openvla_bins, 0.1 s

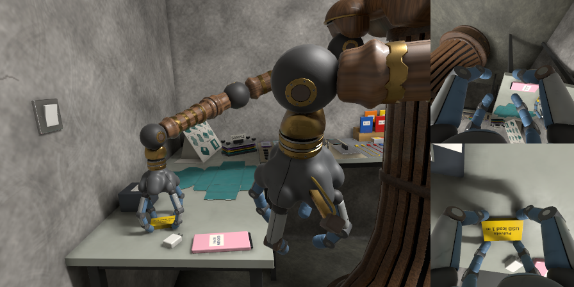R -171 253 889, 8 97 21, 77 7 -63, 85, tips 0 -53 178, 54 -1 178, -1 53 178, -55 1 178. L 143 152 487, 12 82 56, -61 51 -61, 70, tips 0 45 179, 45 0 179, 0 -45 179, -45 0 179. Base. Camera 1236, -8 -97 -21

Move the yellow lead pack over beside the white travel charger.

128 128 128 128 128 128 156 128 125 128 130 128 129 128 130 129 126 128 129 128 128 128 128 128 128 91 128 128 128 128 128 128 128 128 128 128 128 128 128 128 128
